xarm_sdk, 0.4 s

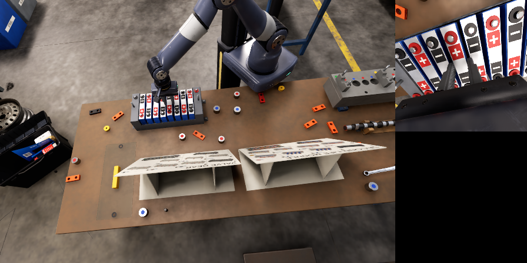R -36 -510 962, -1 0 -100, -52 -86 0, 26. Base. Camera 526 -678 1756, -39 21 -90, 58 81 -7
arm.set_servo_cartesian([-36.2, -509.7, 961.9, 179.7, 0.4, -31.1])
arm.set_gripper_position(203)
base.move(0.0, 0.0, 0.0)

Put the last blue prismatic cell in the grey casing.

arm.set_servo_cartesian([-36.0, -509.4, 962.4, 179.5, 0.7, -31.1])
arm.set_gripper_position(357)
base.move(-0.1, 0.1, 0.0)
